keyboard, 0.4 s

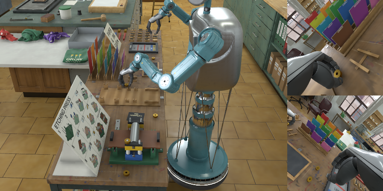R 76 739 2055, 0 100 0, -100 0 4, 27, tips 14 26 124, 21 68 125, 4 68 125. L -109 939 1639, 1 100 -1, 97 -1 -23, 24, tips 15 -27 124, 24 -66 126, 6 -67 126. Base. Camera 949, 0 53 85, 100 0 0

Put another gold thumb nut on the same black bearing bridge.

L> f1 x22 thumb 2 -24 -8 index -1 13 -4 middle -1 11 -5
